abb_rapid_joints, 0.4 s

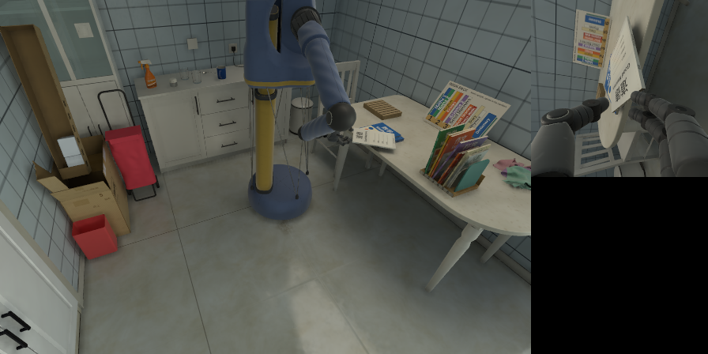R joints 35 66 -130 126 70 -6 -156, 399 -255 825, 83 46 -31, -19 -28 -94, 34, tips 0 -29 176, 15 27 178, -15 27 178. Torso joints 818. Base. Camera -89 -1807 1754, -2 77 -64, 100 3 1
MoveAbsJ [34.9,66.2,-129.6,126.3,69.8,-5.6,-156.4], vmax, fine, tool0;
g_MoveTo 33.5;
Set_thumb [0.0,-28.8,176.4];
Set_index [15.2,27.5,177.8];
Set_middle [-15.2,26.9,177.9];
Set_torso [817.5];
Set_base [0.0,0.0,0.0];

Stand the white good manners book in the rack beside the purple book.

MoveAbsJ [22.4,57.8,-120.5,117.2,83.5,1.0,-152.0], vmax, fine, tool0;
g_MoveTo 34.3;
Set_thumb [0.0,-29.0,176.3];
Set_index [15.2,27.9,177.9];
Set_middle [-15.2,27.4,178.0];
Set_torso [815.8];
Set_base [-0.1,0.0,0.0];
